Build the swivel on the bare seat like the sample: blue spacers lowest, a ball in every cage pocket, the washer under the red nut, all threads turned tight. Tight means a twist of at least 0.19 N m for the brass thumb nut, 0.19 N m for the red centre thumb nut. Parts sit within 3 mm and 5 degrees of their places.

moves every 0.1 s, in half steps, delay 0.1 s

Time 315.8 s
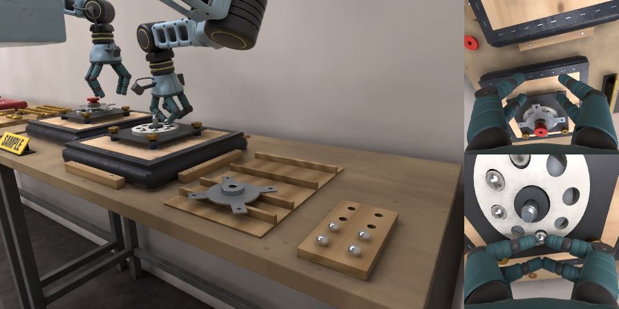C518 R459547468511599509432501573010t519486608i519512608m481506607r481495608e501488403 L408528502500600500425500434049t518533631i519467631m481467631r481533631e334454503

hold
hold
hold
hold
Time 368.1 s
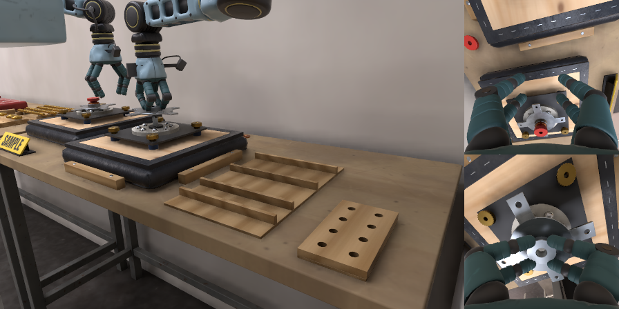C518 R450537456501600500547500412013t519485607i519514607m481515607r481484608e505475404 L408528503500600500425500434049t518533631i519467631m481467631r481533631e333454503

R501500497504494495500
R499504496
R499508496
R499510496
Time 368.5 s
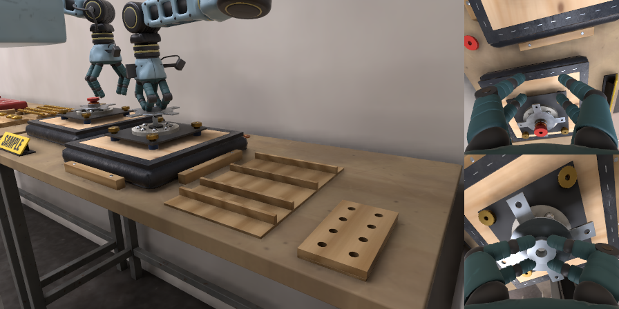C518 R450538456503600502550500413013t519485607i519514607m481515607r481484608e505475404 L408528502500600500425500434049t518533631i519467631m481467631r481533631e333454503

R501510497
R499510498
R499510498
R501510497
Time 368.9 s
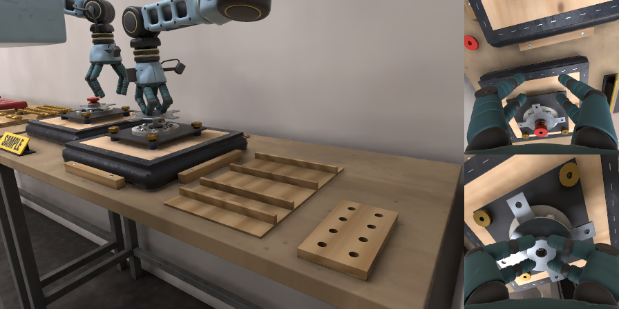C518 R450540456503600502550500413013t519485607i519514607m481515607r481484608e505476404 L408528503500600500425500434049t518533631i519467631m481467631r481533631e333454503

R501510497
R501512497
R501512497
R501510497
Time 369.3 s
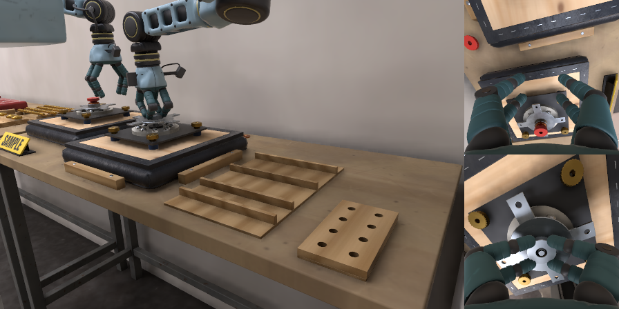C518 R450543456503600501550500413013t519485607i519514607m481515607r481484608e505477404 L408528503500600500425500434049t518533631i519467631m481467631r481533631e333454503

R499508498
R499506498
hold
R501500497
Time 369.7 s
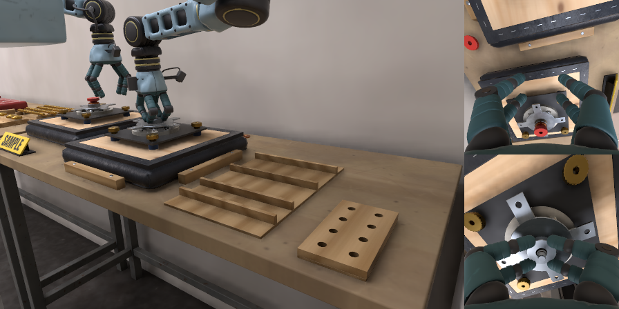C518 R450545456503600502550500413013t519485607i519514607m481515607r481484608e504478404 L408528503500600500425500434049t518533631i519467631m481467631r481533631e333454503

hold
hold
hold
R501500497t500504498i500492494m500490493r500510492
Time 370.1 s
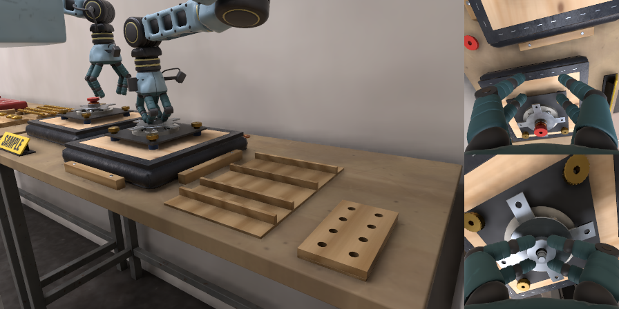C518 R450545456503600502550500413013t519485607i519514607m481515607r481484608e504479404 L408528502500600500425500434049t518533631i519467631m481467631r481533631e333454503

Rt500501499i500497498m500497498r500503498
Rt500499500i500501500m500501500r500499500
Rt500496500i500504500m500504500r500496500
Rt500494500i500506500m500506500r500494500
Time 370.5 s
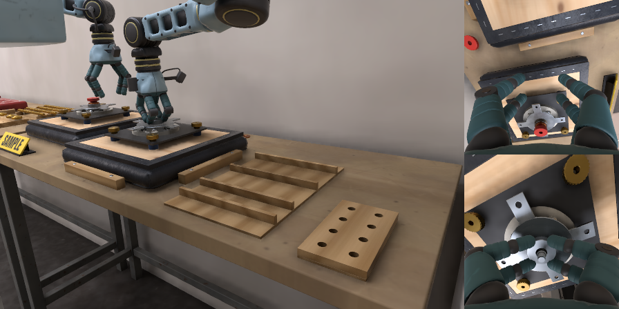C518 R450545456503600502550500413015t519484607i519515607m481516607r481483608e504479404 L408528502500600500425500434049t518533631i519467631m481467631r481533631e333454503

Rt500489504i500512503m500511503r500489503
Rt500490504i500512504m500510504r500489504
Rt500494503i500507503m500506503r500493503
Ri500503502m500505503r500495503
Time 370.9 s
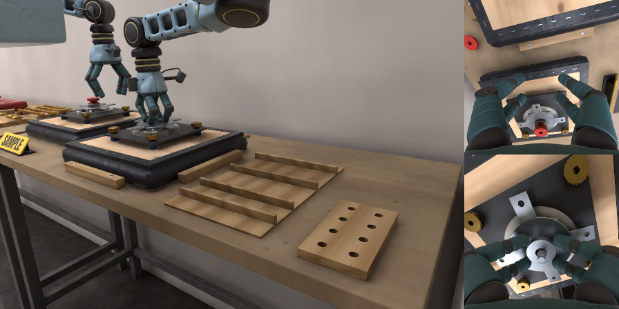C518 R450545456503600502550500413033t519475610i519524609m481524609r481476609e504479404 L408528502500600500425500434049t518533631i519467631m481467631r481533631e334454503

Ri500501501r500496503
Rm500504503r500495503
Rm500504503
R501500497m500504503
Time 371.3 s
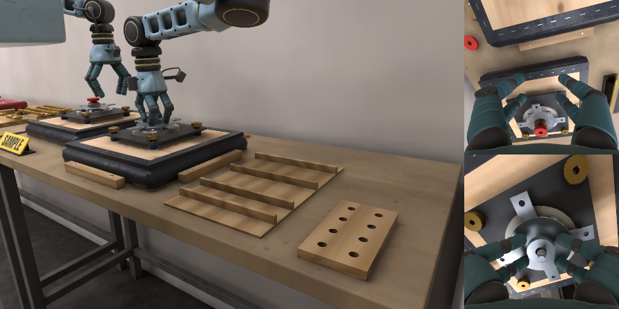C518 R450545456503600502550500413037t519474611i519527611m481526610r481474610e504478404 L408528502500600500425500434049t518533631i519467631m481467631r481533631e334454503

R501482497500502500500
R508462502501508502500
R532446522499528506500m500501500r500499500
R558448538497554509500m500499499r500501499
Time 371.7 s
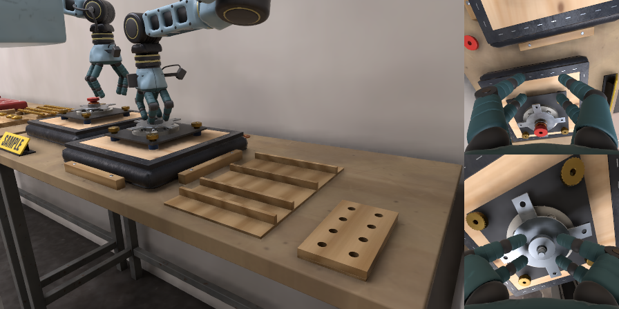C518 R451542456502600502548500412037t519474611i519527611m481529613r481472612e505477404 L408528503500600500425500434049t518533631i519467631m481467631r481533631e334454503

R573468549495576513500
R577492551497590517500m500499499
R577512551501598519500m500499499
R577522549503600518500
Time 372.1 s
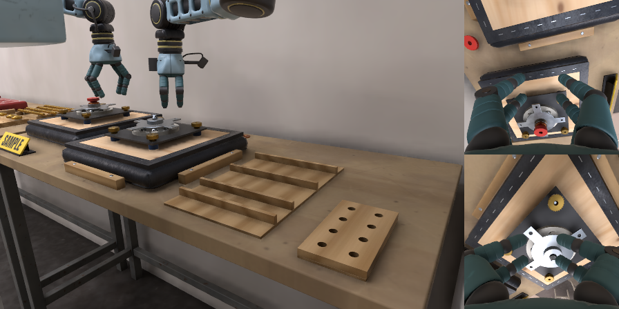C518 R462536465494600500508500400037t519474611i519527611m481528612r481473612e507476401 L408528502500600500425500434049t518533631i519467631m481467631r481533631e333454503

R576526547505600518500
R574528546509600516500e505516479
R571528546512600514500
R571530546515600511500
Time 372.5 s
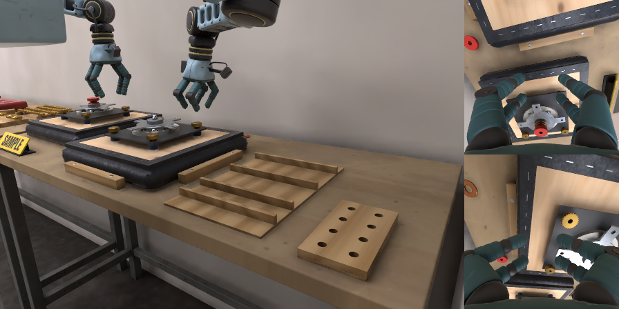C518 R477541475484598510441499419037t519474611i519527611m481527611r481473612e508480396 L408528502500600500425500434049t518533631i519467631m481467631r481533631e333454502

R571530546517600510500
R569530547518600509500
R567532548521600505500
R566534549520600501500
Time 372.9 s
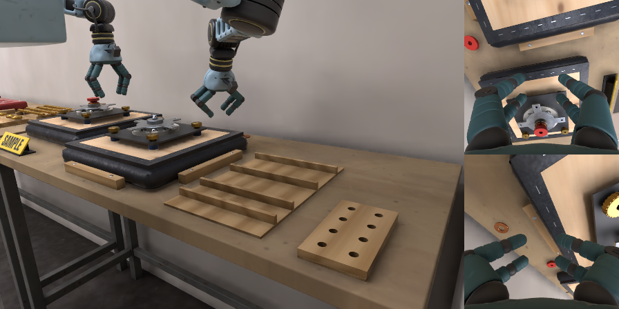C518 R489545484489596526407499463037t519474611i519527611m481527611r481473612e508483394 L408528502500600500425500434049t518533631i519467631m481467631r481533631e333454502

R565538555520598498500
R563540559519594496500
R559546564517574496500
R549550561511550495500
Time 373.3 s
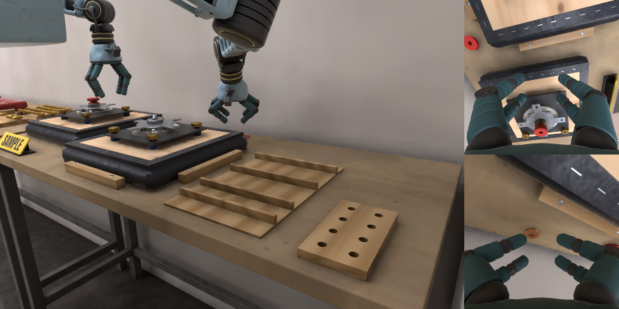C518 R503553496511592538405499530037t519474611i519527611m481527611r481473612e502489401 L408528502500600500425500434049t518533631i519467631m481467631r481533631e333454503

R534544549507526495500
R521532534
hold
R502504506
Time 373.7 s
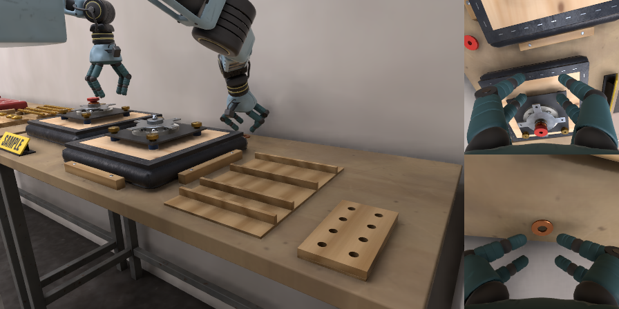C518 R510561504518591538411499546037t519474611i519527611m481527611r481473612e495490408 L408528503500600500425500434049t518533631i519467631m481467631r481533631e333454503

hold
hold
hold
hold
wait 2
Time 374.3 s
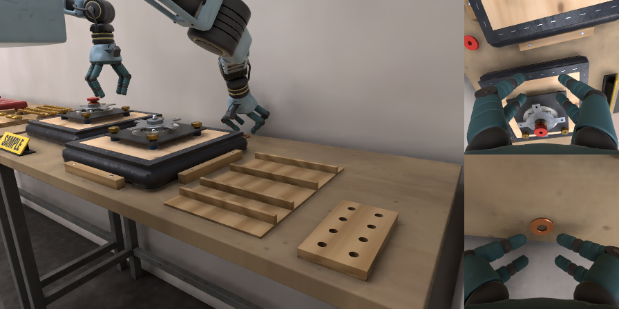C518 R510561505519590539411499545037t519474611i519527611m481527611r481473612e493490410 L408528503500600500425500434049t518533631i519467631m481467631r481533631e333454502

R498498497
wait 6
R499508496
R499516496501500497500
R498518497
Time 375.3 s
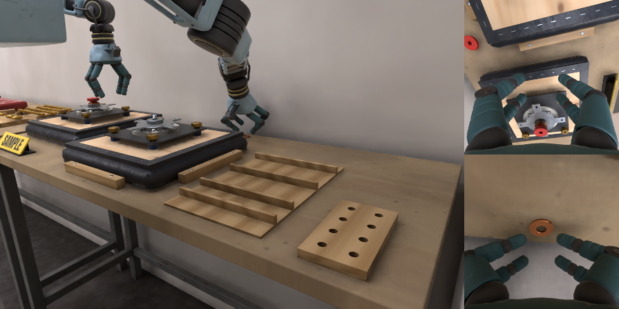C518 R510562505519590539411499545037t519474611i519527611m481527611r481473612e493490410 L408528502500600500425500434049t518533631i519467631m481467631r481533631e333454502

R498512497
hold
hold
hold
R501500497500498500500t500510498i500490498m500490498r500510497
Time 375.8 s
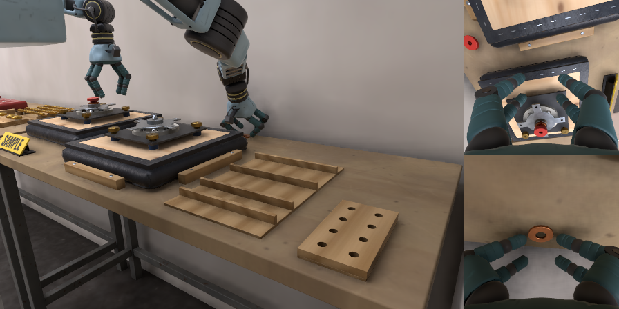C518 R509564505520590539411500545037t519474611i519527611m481527611r481473612e492491410 L408528502500600500425500434049t518533631i519467631m481467631r481533631e333454502

hold
Rr500509498
R501498497500500500500t500502500i500499499m500497499r500503499
Rt500502499i500497498m500498498r500502499
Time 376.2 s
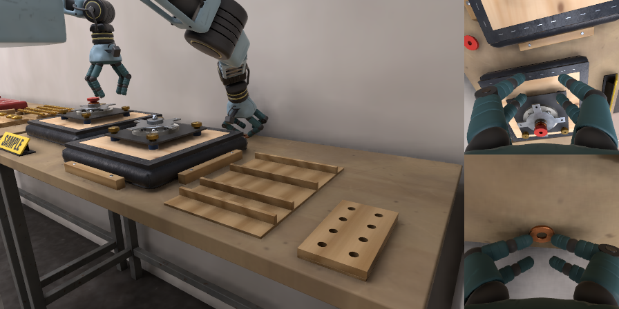C518 R509564505520590539410500545022t519481609i519520610m481518610r481482609e492491410 L408528502500600500425500434049t518533631i519467631m481467631r481533631e333454502

Rt500503497i500494496m500496496r500504497
Rt500502498i500495497m500497498r500502498
Ri500496498m500499499r500501499
Rt500502499
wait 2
R499492496 L509502503
R499484496 L520506508
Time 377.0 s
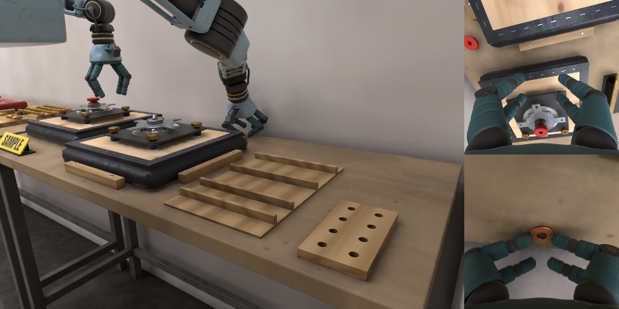C518 R510564505520590539411500545022t519481609i519520609m481516607r481484607e492491410 L408528503500600500425500434049t518533631i519467631m481467631r481533631e333454502

R495470493e517486493 L537514515
R488456489 L552520522
R462438470 L568526528500498500500
R435428448 L582530533
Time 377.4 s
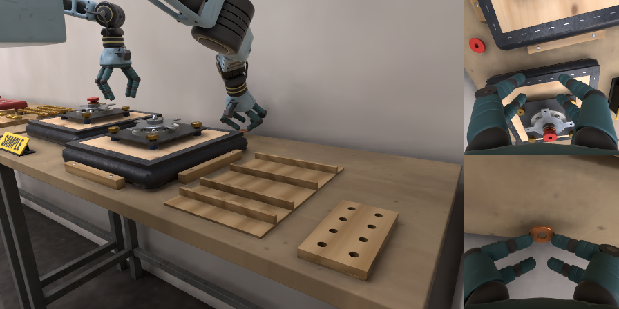C518 R508558504520590539411500545022t519481609i519520609m481516607r481484607e495489408 L415531506500600500425500434049t518533631i519467631m481467631r481533631e340455504

R411426428t500503499i500495498m500499500r500501500 L590532535
R397430418t500504498i500494497m500498499r500502499 L593534536502498499500
R389434414 L593536536502496499500
R388438412i500493496m500498499r500502499e520492469 L592536538
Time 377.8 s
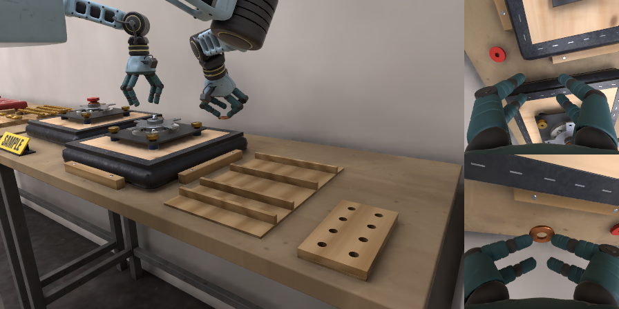C518 R492545491520590540411500545022t519481609i519520609m481515607r481485607e504488398 L431537513499600499426499433049t518533631i519467631m481467631r481533631e357458506

R385440412t500505497m500498499r500502499e514492481 L589540541
R385442412i500492496m500497499r500502499 L585544541502498496500
R384446410t500506497r500502499 L573548539
R388454412 L558550535503498498500
